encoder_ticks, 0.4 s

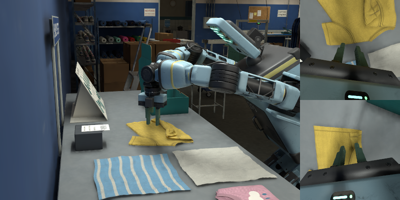R joints 148 6 -119 70 111 -89 106, 596 -92 88, 4 -29 -95, -78 -61 16, 28. L joints 144 23 -109 71 -68 86 -71, 619 157 99, -2 -1 -100, -91 42 1, 30. Torso joints 305. Base. Camera 698 1441 515, -5 -97 -24, -100 5 0
3736,2115,694,2849,3311,1038,3258,28,3682,2306,805,2853,1279,3027,1243,30,305,0,0,2048

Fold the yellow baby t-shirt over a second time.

3736,2110,687,2844,3314,1042,3354,28,3695,2298,779,2855,1278,3015,1293,30,306,0,0,2048
